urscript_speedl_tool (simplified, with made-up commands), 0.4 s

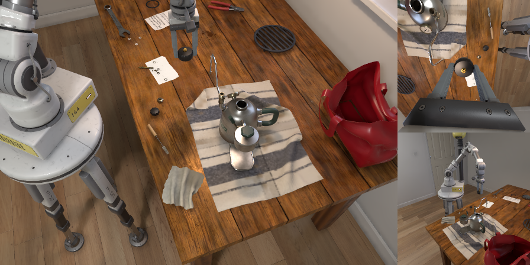R -43 675 774, 0 100 0, -99 0 -17, 47. Camera 932, 0 82 57, 100 0 0

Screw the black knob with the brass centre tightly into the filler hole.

speedl(in_tool([0.162, -0.145, -0.046, -0.01, -0.01, -1.02]), a=5)
rq_move(138)
